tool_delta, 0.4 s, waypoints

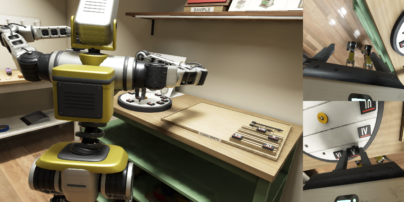R -37 314 1111, 0 100 0, 73 0 -69, 35. L -359 216 1107, 0 100 0, 100 0 0, 110. Base. Camera 388, 2 29 96, 100 -8 0

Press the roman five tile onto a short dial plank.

R501500508500500500465 L500500500 B500500500
